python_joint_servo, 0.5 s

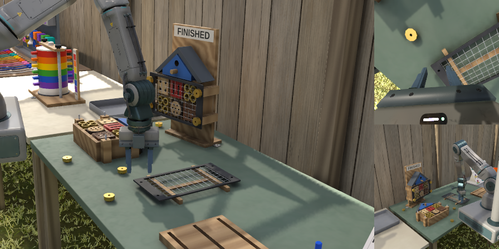R joints -10 51 -26 119 58 23 -135, 477 -89 55, 0 -1 -100, 95 -31 1, 48. Torso joints 608. Base. Camera 119 -1332 597, 36 88 -30, 93 -37 3
arm.servo_j([-0.170, 0.888, -0.448, 2.077, 1.010, 0.402, -2.350])
arm.gripper.move(0.048)
torso.move(0.608)
base.move(0.000, 0.000, 0.000)

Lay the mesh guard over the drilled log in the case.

arm.servo_j([-0.125, 0.938, -0.387, 2.052, 1.044, 0.354, -2.381])
